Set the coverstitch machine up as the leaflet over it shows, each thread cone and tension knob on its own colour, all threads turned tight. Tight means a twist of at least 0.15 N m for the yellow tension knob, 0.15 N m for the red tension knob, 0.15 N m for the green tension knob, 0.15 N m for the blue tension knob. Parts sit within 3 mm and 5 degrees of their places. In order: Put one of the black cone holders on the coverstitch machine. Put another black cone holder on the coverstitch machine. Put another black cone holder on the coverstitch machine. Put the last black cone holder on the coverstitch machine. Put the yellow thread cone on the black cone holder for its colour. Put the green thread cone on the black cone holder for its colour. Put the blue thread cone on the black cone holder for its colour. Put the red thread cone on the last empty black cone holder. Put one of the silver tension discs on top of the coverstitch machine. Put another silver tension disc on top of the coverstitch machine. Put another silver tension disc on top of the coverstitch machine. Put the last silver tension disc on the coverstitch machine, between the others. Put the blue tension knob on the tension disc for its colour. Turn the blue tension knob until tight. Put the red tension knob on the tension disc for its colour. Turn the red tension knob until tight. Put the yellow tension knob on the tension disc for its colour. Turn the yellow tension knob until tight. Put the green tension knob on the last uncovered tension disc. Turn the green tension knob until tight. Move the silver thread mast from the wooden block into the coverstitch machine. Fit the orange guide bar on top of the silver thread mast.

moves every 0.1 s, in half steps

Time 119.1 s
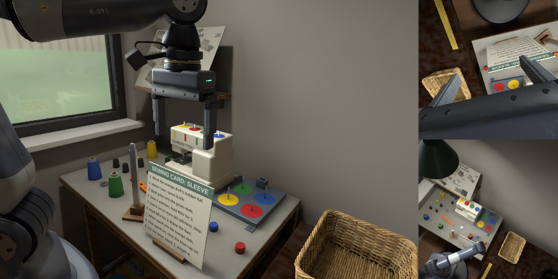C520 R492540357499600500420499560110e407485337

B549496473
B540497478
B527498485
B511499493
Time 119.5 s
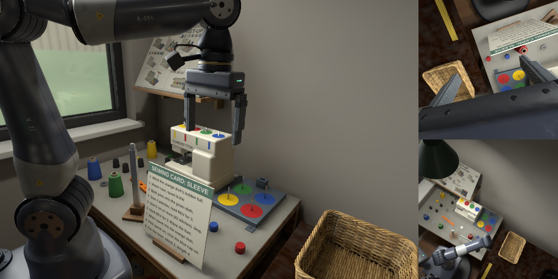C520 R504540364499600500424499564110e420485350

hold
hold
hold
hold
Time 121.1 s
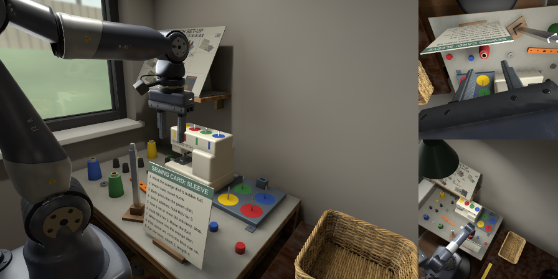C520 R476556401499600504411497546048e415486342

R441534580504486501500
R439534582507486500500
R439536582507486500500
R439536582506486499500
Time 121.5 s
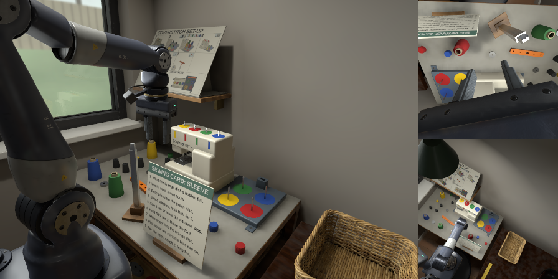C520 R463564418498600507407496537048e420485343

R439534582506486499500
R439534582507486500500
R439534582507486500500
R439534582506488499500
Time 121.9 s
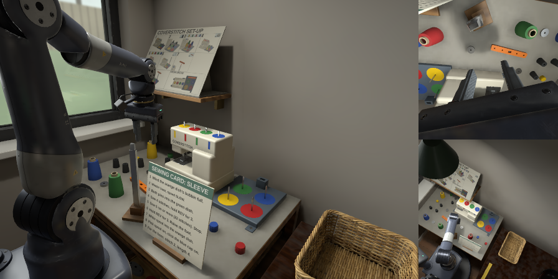C520 R451570434498599510404496528048e426485351

R441534580506488499500
R439536582507488500500
R439536582507488500500
R441534580507488500500
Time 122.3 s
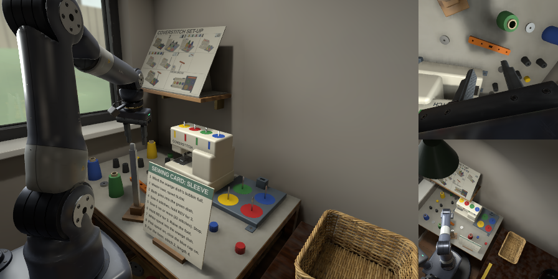C520 R435579453498599514402496518048e428486366

R438534581508488499500
R438534581508488499500
R438536581508488499500
R441536580508488499500
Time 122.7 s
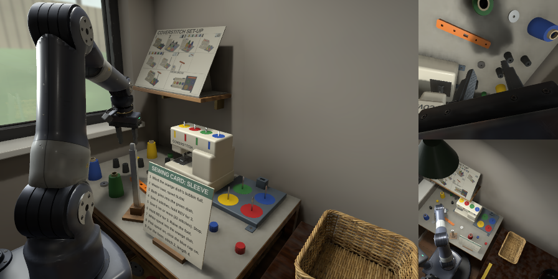C520 R422587471498598519400496509048e425490382

R441536580510488497500
R438536581510488497500
R439538579508488499500
R439540579508488499500
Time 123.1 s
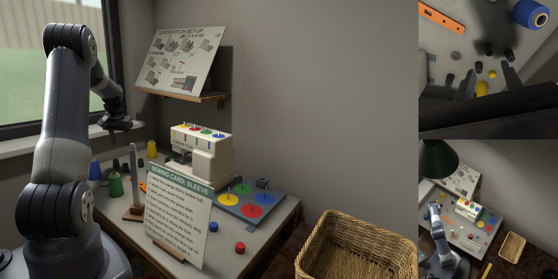C520 R408596488498597524400498499048e420498397

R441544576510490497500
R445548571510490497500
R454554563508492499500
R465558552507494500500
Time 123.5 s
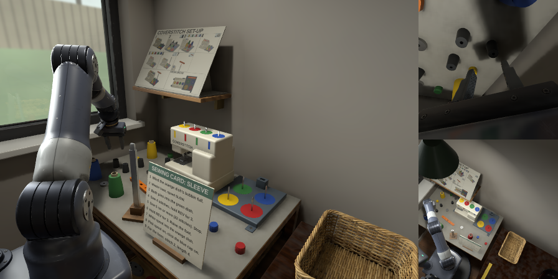C520 R396607503498596529400500493048e414508411

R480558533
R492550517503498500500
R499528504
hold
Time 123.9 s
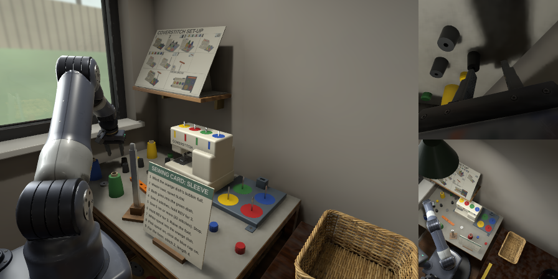C520 R394616506498595530400500491048e411515417

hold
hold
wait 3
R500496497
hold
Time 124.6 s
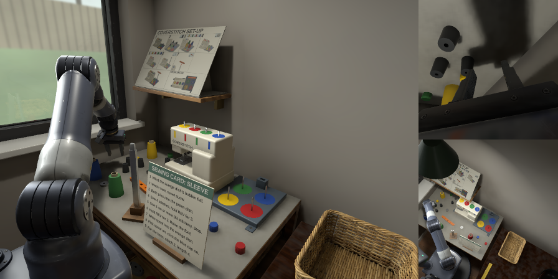C520 R394616506498595531400500491048e411515417

hold
hold
R519492502
R537486508
R546484513
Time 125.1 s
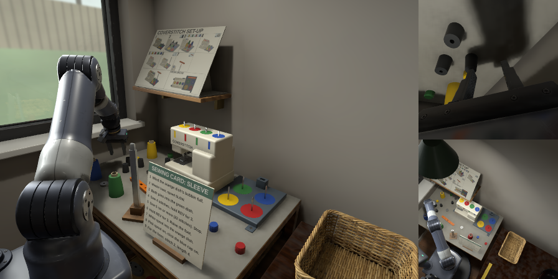C520 R398615507497595531400500491048e413515417

R547486514
R539498512
R528512509
R515522507
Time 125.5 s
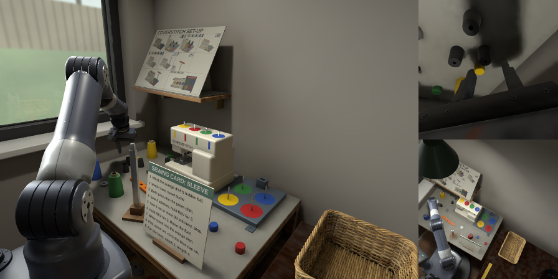C520 R406614510497595531400500491048e417516419

R505524504
R500516500
hold
hold
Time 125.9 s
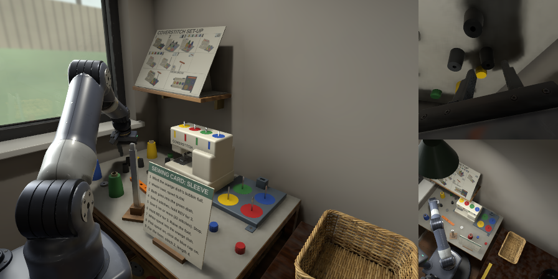C520 R407618511497595531400500491048e417518421

hold
R500512500
R499526502
R500532503
R500528503
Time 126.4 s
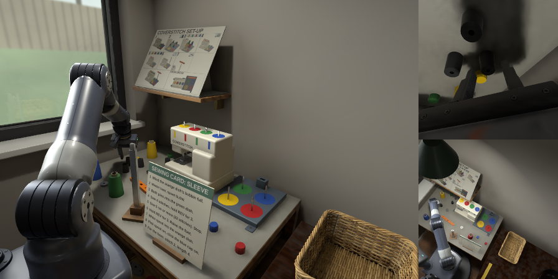C520 R407623511498595531400500491048e417520423

R502522501
R500512500
hold
hold
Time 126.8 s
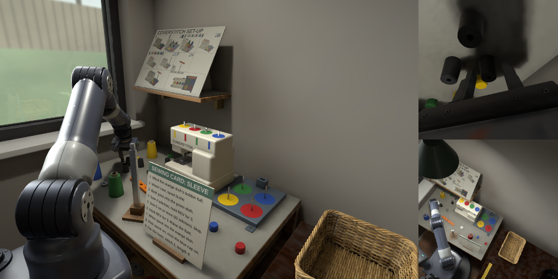C520 R407627512497595531400500491048e417522424

hold
R501498498500500500474
hold
hold
hold
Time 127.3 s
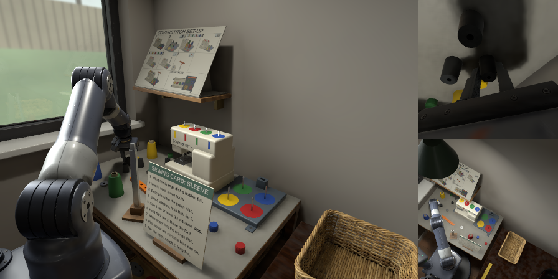C520 R407627512498595531400500491028e417522424

hold
hold
R501486496
R503464490
R513446480
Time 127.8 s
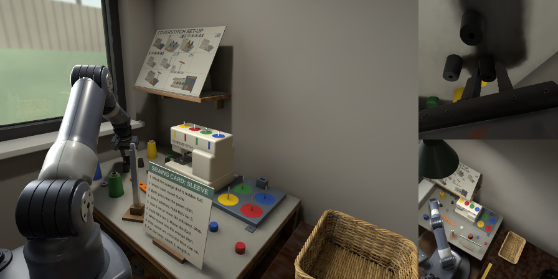C520 R407623511498595531400500491028e417520423

R527440468499500502500
R544446453496500502500
R559454440494500501500
R567462433494500501500
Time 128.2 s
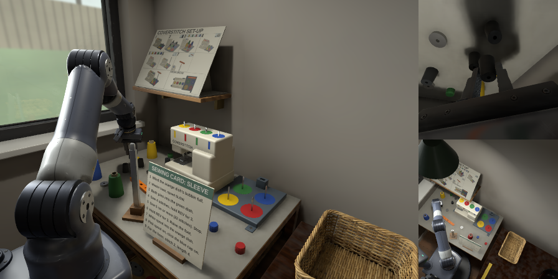C520 R416612502497596529400499491028e422509413

R571470431496500502500
R574478430496502502500
R576482430494502501500
R576484430
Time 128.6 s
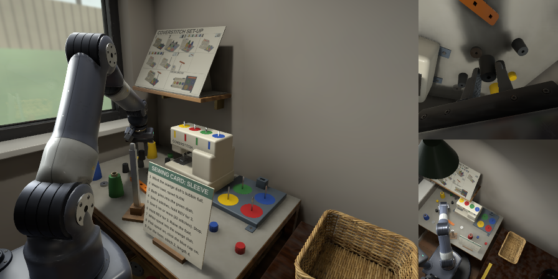C520 R432607487495597526400497492028e430501402

R576486430496500499500
R576486430496500499500
R576486430494500501500
R578486429
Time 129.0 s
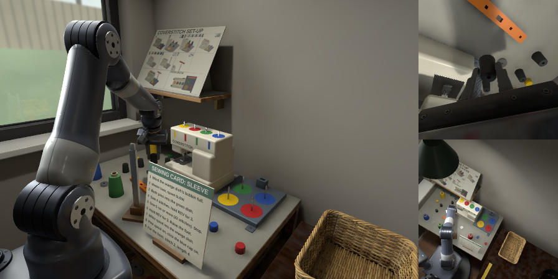C520 R447604474495597523400497492028e436495392

R576488430497502500500
R576488430497502500500
R576488430497502500500
R578488431
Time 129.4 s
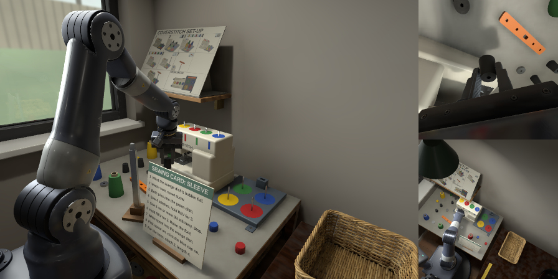C520 R466601457494597522400496493028e441492383

R578488431498502499500
R580488433
R580490435
R582490439
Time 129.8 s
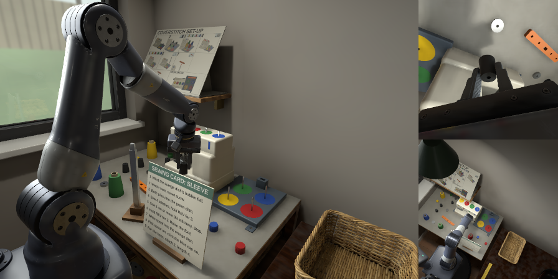C520 R483599443495598521400496494028e445490376

R585488445
R590490456501500498500
R597494469504500498500
R598498484507498498500
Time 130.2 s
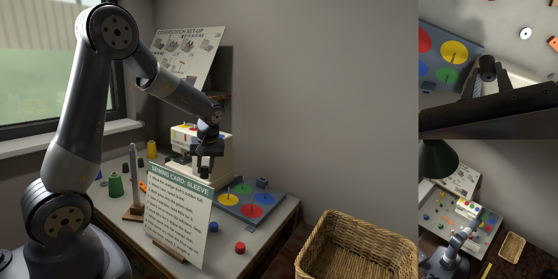C520 R503597433495597523400496494028e453492374

R594504502509498495500
R580512511509498495500
R559522515508498496500
R539530512507498498500
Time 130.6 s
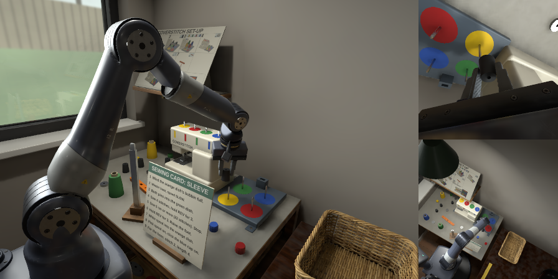C520 R521600435497596529400499492028e464497377

R521536506
R509530502
R502514501
hold
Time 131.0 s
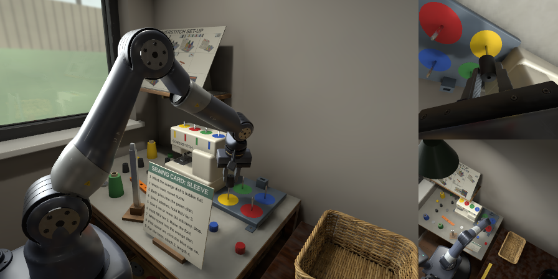C520 R524606436497595531400500491028e468500379

hold
hold
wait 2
R496500499
hold
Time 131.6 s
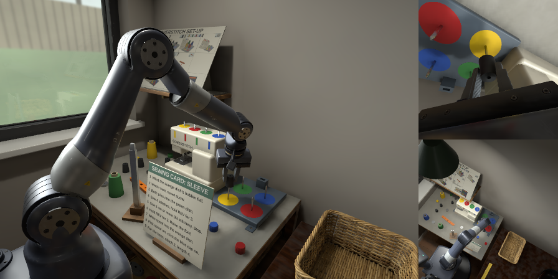C520 R523606436497595531400500491028e468500379

hold
hold
R500498503
R501500506
R499502504
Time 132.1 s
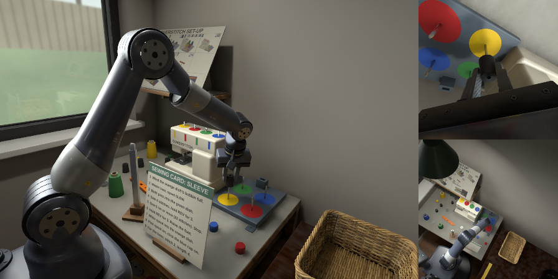C520 R523606437497595531400500491028e468500380

R499504502
R498508499
R500516497
R500524497
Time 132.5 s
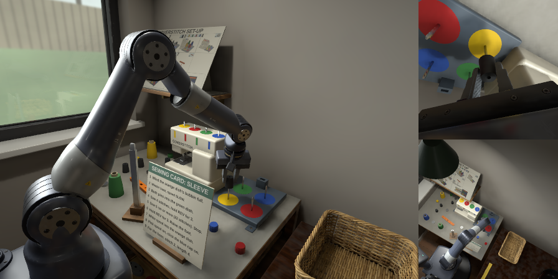C520 R523608437497595531400500491028e469501380

R500532500
R500538500
R498542499
R498536499
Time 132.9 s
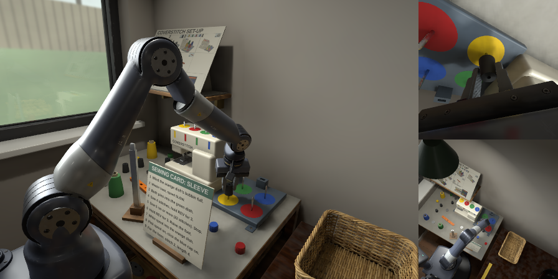C520 R523616437497595531400500492028e472504383

R498528499
R498518499
R498510499
R498504499
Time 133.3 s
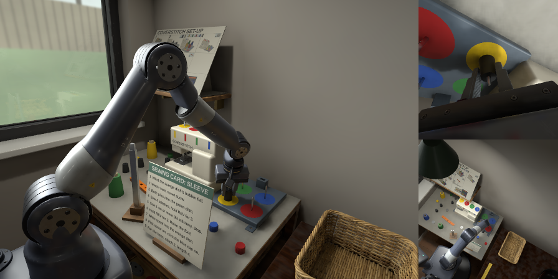C520 R523621437497595531400500492028e474506384

hold
hold
R500498500500500500520
hold
hold
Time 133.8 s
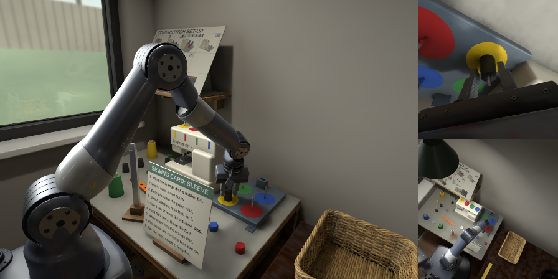C520 R523621437497595530400500492040e474506384

R500500497
hold
hold
R500484497
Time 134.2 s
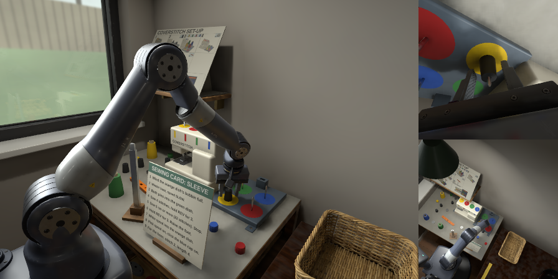C520 R523622437497595530400500492048e474506384

R496460495
R490442490500502500500
R479438484498504499500
R463446482496506499500
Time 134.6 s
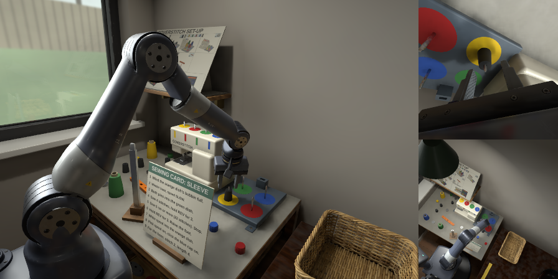C520 R521611435498595530400500493048e468501380

R441458482493508502500
R421470487492510504500
R406480498492510504500
R401488510495508504500
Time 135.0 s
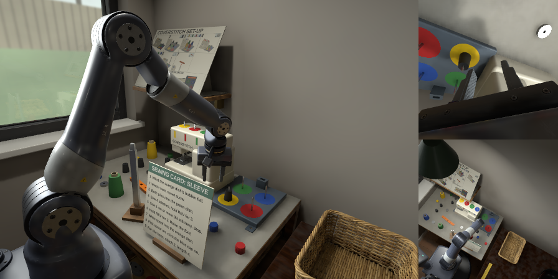C520 R505604433498597525400498500048e455493376

R399494526495506504500
R405498541
R413500554
R417500562
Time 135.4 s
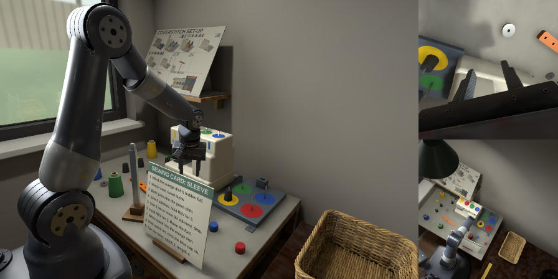C520 R484603441498597522400497503048e446491377

R419500566502498501500
R422500569504496501500
R425502571
R427502572503496500500
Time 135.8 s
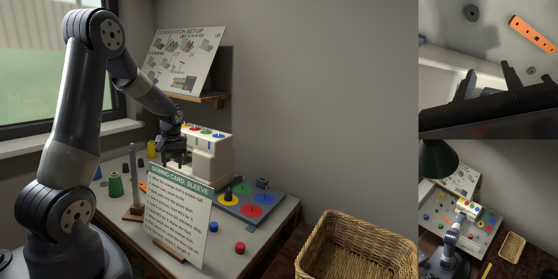C520 R467604456498597523400497501048e441492383

R425502574504496498500
R427502572506496499500
R428502574504496501500
R430502575504496501500
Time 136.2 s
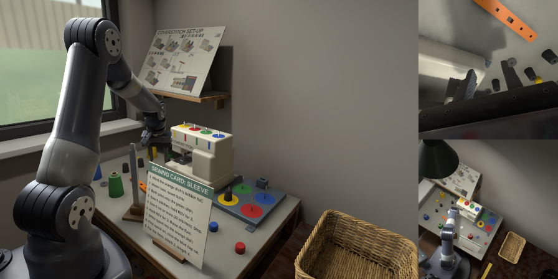C520 R451604473498597526400498498048e436495392

R430504578504496501500
R433506577506496499500
R435508578506496499500
R437512578504494498500
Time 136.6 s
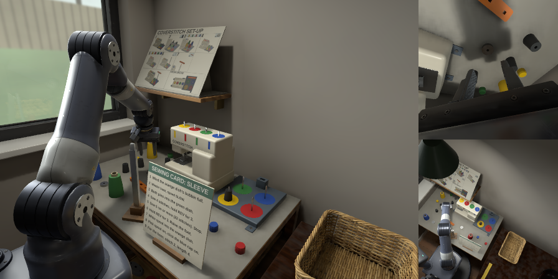C520 R436606490498596528400499495048e431502404

R440518578503494500500
R448524568504496501500
R460532552
R476538535503498500500
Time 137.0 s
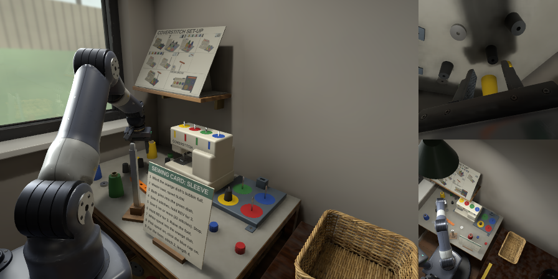C520 R424612505497595530400500492048e426511415

R487542520
R495532509
R500514500
hold
